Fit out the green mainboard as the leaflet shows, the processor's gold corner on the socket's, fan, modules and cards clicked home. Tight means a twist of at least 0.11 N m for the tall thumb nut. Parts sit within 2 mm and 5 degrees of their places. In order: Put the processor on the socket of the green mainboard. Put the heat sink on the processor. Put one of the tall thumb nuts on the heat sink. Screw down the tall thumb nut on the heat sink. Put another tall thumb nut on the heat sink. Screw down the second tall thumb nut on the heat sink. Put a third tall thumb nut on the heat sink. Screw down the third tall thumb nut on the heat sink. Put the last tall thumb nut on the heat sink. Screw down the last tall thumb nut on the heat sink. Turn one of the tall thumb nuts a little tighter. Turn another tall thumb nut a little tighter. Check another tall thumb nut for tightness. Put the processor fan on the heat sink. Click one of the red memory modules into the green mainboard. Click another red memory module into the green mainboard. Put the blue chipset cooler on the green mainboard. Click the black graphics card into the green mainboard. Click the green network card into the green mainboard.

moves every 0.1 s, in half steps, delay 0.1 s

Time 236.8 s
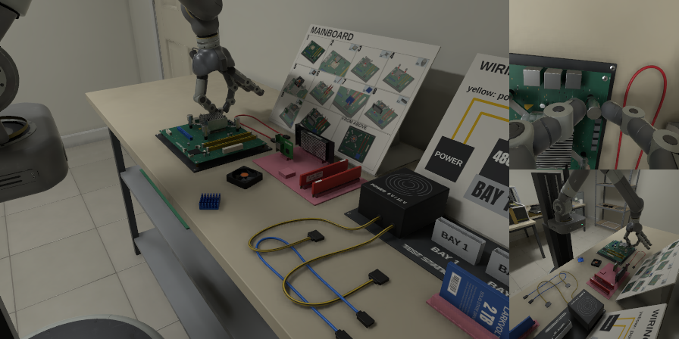C528 R473594517510599507581488558014t500479675i530623658m500517678r470625657e423462449

Rt500508497i500500499m500486494r500498501
Rt500519492i500497503m500470485r500495504
Rt500529486i500493506m500458474r500492507
Ri500492506r500492506
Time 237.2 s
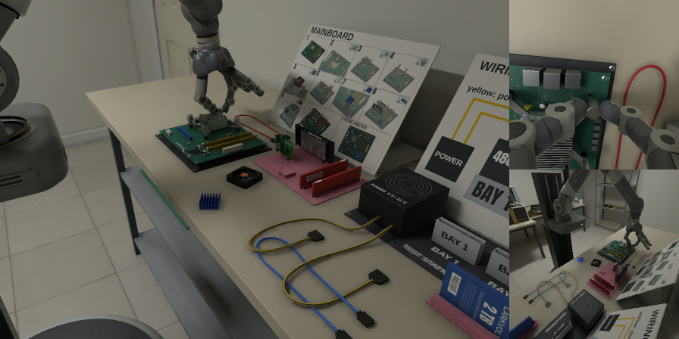C528 R473594517510599507581488557010t500481675i530621661m500515678r470622659e423462449

Rt500528486i500491506m500458475r500492506
R500498500500508500500i500493505r500492506
R500498500500526500500i500492505r500492505
R500498500500542500500i500492505r500492505
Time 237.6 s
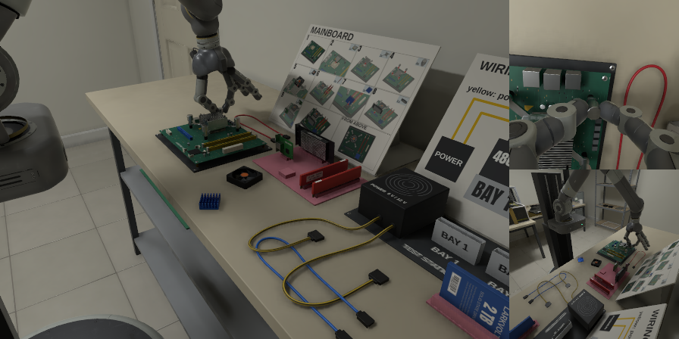C528 R473594517510599507582488555009t500482675i530611668m500514677r470613666e422462450

R500498500500548500500m500458474r500492505
R500498500500548500500i500494503r500492505
R500498500500548500500i500495503r500492504
R500500500499548498500
